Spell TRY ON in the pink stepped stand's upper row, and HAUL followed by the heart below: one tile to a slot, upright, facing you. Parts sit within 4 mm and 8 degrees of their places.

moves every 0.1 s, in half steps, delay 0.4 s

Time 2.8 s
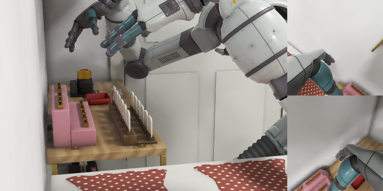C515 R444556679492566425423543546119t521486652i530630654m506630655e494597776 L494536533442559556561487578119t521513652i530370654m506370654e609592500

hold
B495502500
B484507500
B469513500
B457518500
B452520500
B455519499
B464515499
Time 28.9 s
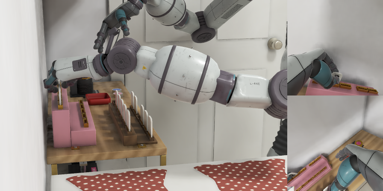C515 R473556672492565425423543546119t521486652i530630654m506630655e566556781 L439574588458559569589512544015t521460653i530425655m506423655e597577549

L500474497
L501454496
L507440496
L525456509500502500500t500502500i500498500m500498500
L549494528501504499500
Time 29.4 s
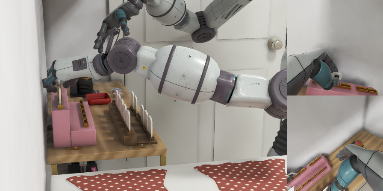C515 R473556672492565425423543546119t521486652i530630654m506630655e566556781 L439573588458559569589512544017t521460653i530424655m506423655e597576548

L566528542500506497500t500502500
L573538547501506499500
L574538548503506497500
L576542549501506496500
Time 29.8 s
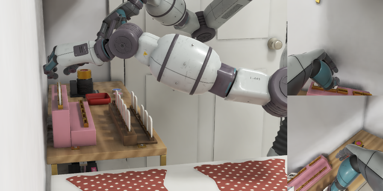C515 R472556672492565425423543546119t521486652i530630654m506630655e566556781 L443563589458559569589512544018t521461653i530423655m506422655e599577546

L574540548501506496500
L574542548503506497500
L573540547501508499500
L569536542501506499500
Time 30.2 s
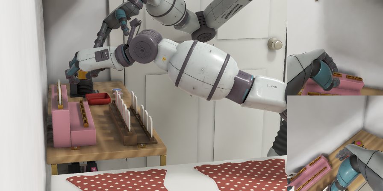C515 R473556672492565425423544546119t521486652i530630654m506630655e566556781 L459571599461559571591510541021t521463653i530422655m506421655e613583548

L556530535500506497500
L541524528
L524512516501502499500
L508506506
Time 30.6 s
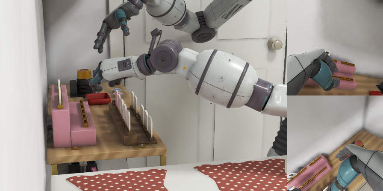C515 R473556672492565425423544546119t521486652i530630654m506630655e566556781 L475580609465559573592509537021t521463653i530422655m506421655e627588550

hold
hold
hold
L497516514
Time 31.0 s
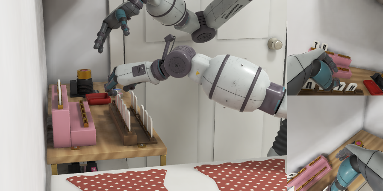C515 R473556672492565425423543546119t521486652i530630654m506630655e566556781 L483584614467559574593508536021t521463653i530422655m506421655e632589552

L497530528
L495538532
L494536531500500500500t500498500i500503500m500502500
L495532524m500501500
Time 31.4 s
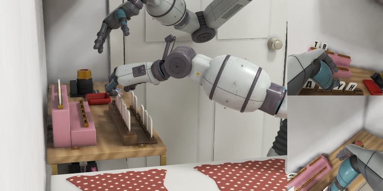C515 R473556672492565425423543546119t521486652i530630654m506630655e566556781 L482584614467559574593508536021t521463653i530422655m506421655e632590552

L497526514t501493499i500505499m500503499
L498514507t500498500i500501500m500502500
Lt500496499i500503499m500502499
Lt500501500i500499500m500501500
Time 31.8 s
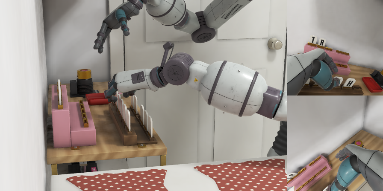C515 R473556672492565425423543546119t521486652i530630654m506630655e566556781 L481592621468559574593507535019t521462653i530423655m506422655e632592558

Li500502500m500502500
Lt500498501i500504501m500504501
Lm500505500
Lt500496501i500506500m500505500
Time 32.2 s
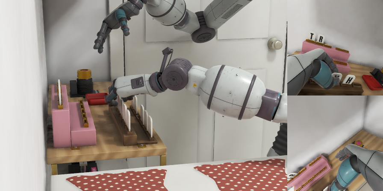C515 R473556672492565425423543546119t521486652i530630654m506630655e566556781 L481595622467559574593507535011t522457652i530427654m506425654e632593559

Lt500495500i500507500m500506500
Lt500494500m500505500
Lt500496498i500504498m500501499
Lt500491497i500506497m500502498
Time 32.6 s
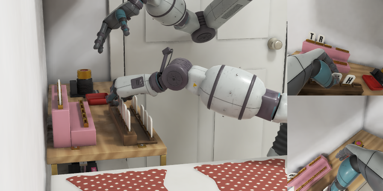C515 R473556672492565425423543546119t521486652i530630654m506630655e566556781 L481595622467559574593507535005t522456654i530431655m506430655e632593559

Lt501485494i500508495m501503497
Lt501484495i500509496m501504498
L500496500i499510496m501505498
L500482500t501486496m500505498
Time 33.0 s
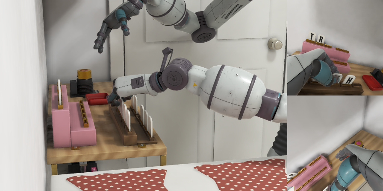C515 R473556672492565425423543546119t521486652i530630654m506630655e566556781 L481595622467559574593507535002t522454654i530434655m505431655e632593559

L499462499i499511496
L494440497e476490484
L486426494e464486480
L461432482499502501500e444480479
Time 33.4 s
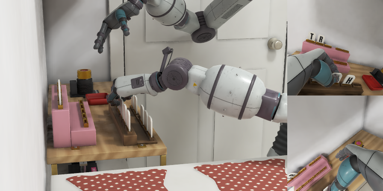C515 R473556672492565425423543546119t521486652i530630654m506630655e566556781 L481594622467559574593507535000t522453653i530433655m506431654e632593559

L435444471499504504500
L423456463500504506500
L419462462
L417462460499502504500
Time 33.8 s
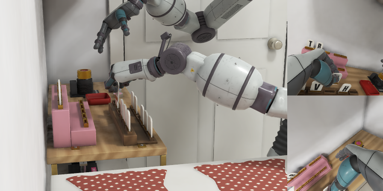C515 R473556672492565425423543546119t521486652i530630654m506630655e566556781 L477579620467559574593508535000t522453653i530433655m506431654e624590556

L419460462498502507500
L420460460500502506500
L421466462499502504500
L426486463499502504500
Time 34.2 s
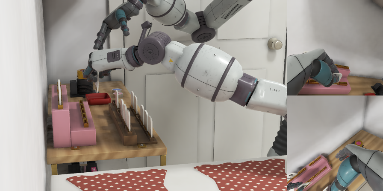C515 R473556672492566425423543546119t521486652i530630654m506630655e566556781 L460570612468559574594511532000t522453653i530433655m506431654e608583551

L435512471499500504500
L458528482
L479528493
L494520497
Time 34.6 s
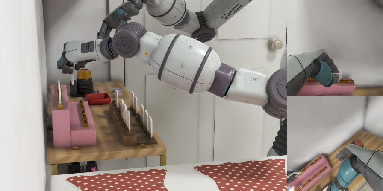C515 R473556672492566425423543546119t521486652i530630654m506630655e566556781 L443564604468558575594515529000t522453653i530433655m506431654e593575548

hold
hold
hold
L499502504497500494500
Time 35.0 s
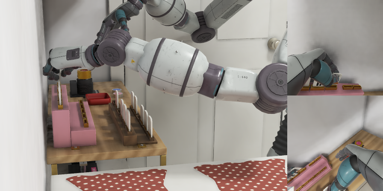C515 R473556672492565425423543546119t521486652i530630654m506630655e566556781 L436569602467558575594516530000t522453653i530433655m506431654e590574550

L499504504494502491500
L499504501496502493500
L500510500
L500512500
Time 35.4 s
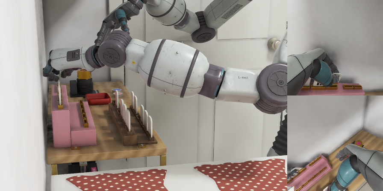C515 R473556672492565425423543546119t521486652i530630654m506630655e566556781 L437569602468559574594515530000t522453653i530433655m506431654e589573550

L500512500500498500500
L499512499500492497500
L500512500501486496500
L500510503501478496500
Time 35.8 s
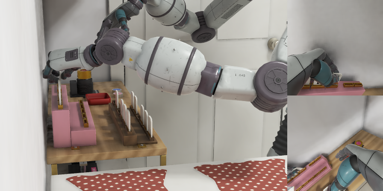C515 R473556672492565425423543546119t521486652i530630654m506630655e566556781 L436571602470561573595512529000t522453653i530433655m506431654e588573550

L501508504500474494500
L503506503500482497500
L501502501500492500500
Lt503487495m501508496
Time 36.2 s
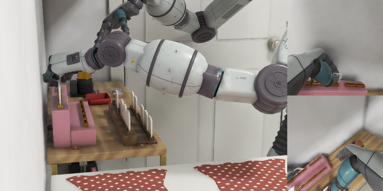C515 R473556672492565425423543546119t521486652i530630654m506630655e566556781 L436573602465561571592509538000t521453653i530433655m506431655e590576554

hold
hold
hold
Lt501493498i500505498m500504498
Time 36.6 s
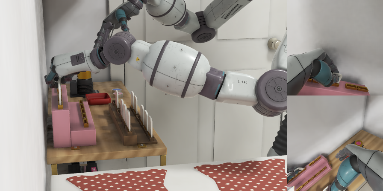C515 R473556672492565425423543546119t521486652i530630654m506630655e566556781 L436574602460562568589508546001t521453653i530434655m506430655e591579557

L500500500t500499500i500499500m500500501
Lt500501500m500499500
Li500499500
Lt500501500m500499499
